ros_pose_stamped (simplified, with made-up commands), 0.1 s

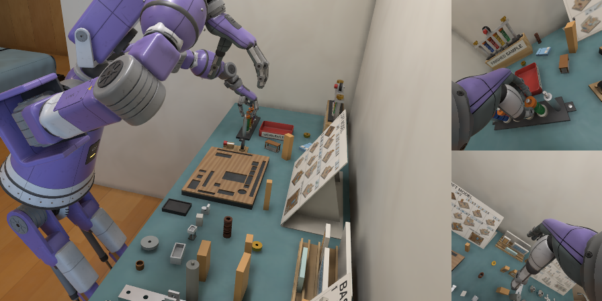R 462 -26 1304, 0 0 -100, 100 0 0, 96, tips 15 -12 123, 21 106 124, 4 106 125, -13 107 122. L 354 740 899, 0 0 -100, -96 -29 0, 21, tips 14 -29 124, 24 -68 125, 7 -63 125, -10 -43 56. Base. Camera 639 -825 1552, -21 86 -47, 96 26 6
right_pose: {position: {x: 0.4622, y: -0.0259, z: 1.3041}, orientation: {x: -0.707, y: -0.707, z: 0.000, w: 0.000}}
right_gripper: {position: 0.0960}
right_thumb: {thumb_x: 0.0149, thumb_y: -0.0120, thumb_z: 0.1231}
right_index: {index_x: 0.0211, index_y: 0.1056, index_z: 0.1242}
right_middle: {middle_x: 0.0039, middle_y: 0.1063, middle_z: 0.1253}
right_ring: {ring_x: -0.0125, ring_y: 0.1067, ring_z: 0.1216}
left_pose: {position: {x: 0.3544, y: 0.7404, z: 0.8987}, orientation: {x: -0.803, y: 0.596, z: -0.002, w: 0.001}}
left_gripper: {position: 0.0213}
left_thumb: {thumb_x: 0.0143, thumb_y: -0.0291, thumb_z: 0.1240}
left_index: {index_x: 0.0238, index_y: -0.0675, index_z: 0.1252}
left_middle: {middle_x: 0.0065, middle_y: -0.0632, middle_z: 0.1247}
left_ring: {ring_x: -0.0100, ring_y: -0.0429, ring_z: 0.0556}
base: {forward: 0.0000, left: 0.0000, turn_left: 0.000}

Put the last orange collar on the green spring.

right_pose: {position: {x: 0.4619, y: -0.0259, z: 1.3040}, orientation: {x: -0.707, y: -0.707, z: 0.000, w: 0.000}}
left_pose: {position: {x: 0.3543, y: 0.7403, z: 0.9006}, orientation: {x: -0.804, y: 0.595, z: -0.002, w: 0.001}}
left_gripper: {position: 0.0273}
left_thumb: {thumb_x: 0.0153, thumb_y: -0.0240, thumb_z: 0.1240}
left_index: {index_x: 0.0238, index_y: -0.0725, index_z: 0.1252}
left_middle: {middle_x: 0.0066, middle_y: -0.0697, middle_z: 0.1247}
left_ring: {ring_x: -0.0100, ring_y: -0.0424, ring_z: 0.0576}
base: {forward: 0.0000, left: -0.0001, turn_left: 0.000}
